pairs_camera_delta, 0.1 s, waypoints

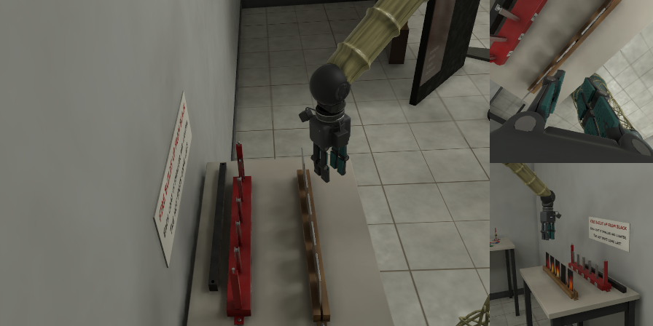R 207 11 1119, 12 77 63, 88 -37 29, 34. Base. Camera 1009, -7 -77 -63

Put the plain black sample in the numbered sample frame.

position x=-23 y=-12 z=+93 rotation rx=+1.7 ry=+13.6 rz=+10.2 | base forward=+0 left=+0 turn_left=+0.0
